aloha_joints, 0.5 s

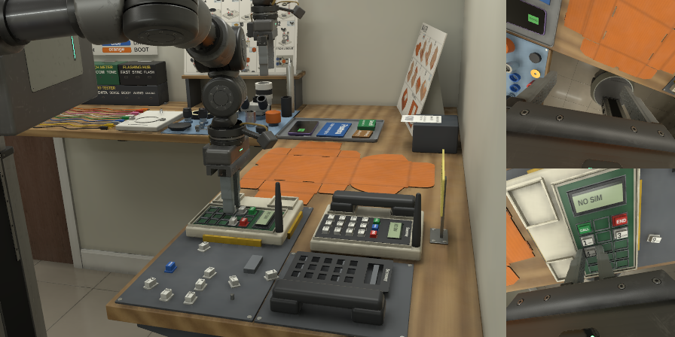R joints 97 8 -113 101 -67 2 10, 481 -73 844, 0 0 -100, -15 -99 0, 20. L joints -46 135 44 106 -71 25 143, 494 396 1029, 0 0 -100, 0 -100 0, 110. Torso joints 701. Base. Camera 691 -1047 1240, -16 94 -31, 99 15 -5
[-0.808, 2.348, 0.776, 1.853, -1.235, 0.430, 2.494, 1.00, 1.687, 0.148, -1.972, 1.756, -1.176, 0.043, 0.171, 0.18, 0.701, 0.000, 0.000, 0.000]

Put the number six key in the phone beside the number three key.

[-0.808, 2.350, 0.777, 1.855, -1.235, 0.430, 2.498, 1.00, 1.721, 0.215, -1.960, 1.819, -1.192, 0.055, 0.162, 0.22, 0.701, 0.000, 0.000, 0.000]
